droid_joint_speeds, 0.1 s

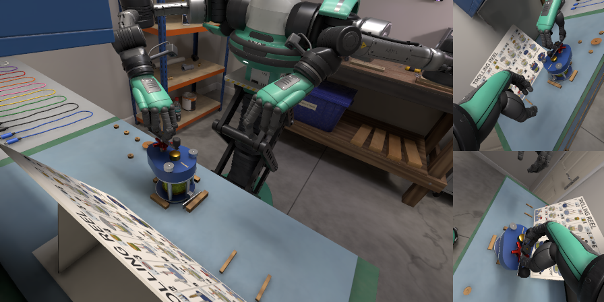R joints 85 37 -86 90 100 -54 -30, 516 -23 190, 1 2 -100, 24 97 2, 29, tips 15 25 124, 23 68 125, 6 69 125, -10 40 66, -21 39 59. L joints 91 80 -82 128 79 -57 21, 439 210 262, 2 -1 -100, -86 51 -3, 33, tips 15 -23 124, 23 -71 126, 6 -71 125, -10 -40 66, -21 -39 60. Torso joints 291. Base. Camera 857 358 525, -70 -38 -60, -56 82 12

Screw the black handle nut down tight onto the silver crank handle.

[-0.05, -0.03, 0.07, -0.08, 0.13, -0.11, -0.30, 0.79, 0.000, 0.015, 0.000, 0.005, -0.015, 0.000, 0.000, -0.015, 0.000, 0.000, 0.000, 0.000, 0.000, 0.000, 0.000, 0.01, 0.00, 0.00, 0.02, -0.01, -0.01, 0.02, 0.65, 0.000, 0.000, 0.000, 0.000, 0.000, 0.000, 0.000, 0.000, 0.000, 0.000, 0.000, 0.000, 0.000, 0.000, 0.000, 0.000, 0.000, 0.000, 0.00]
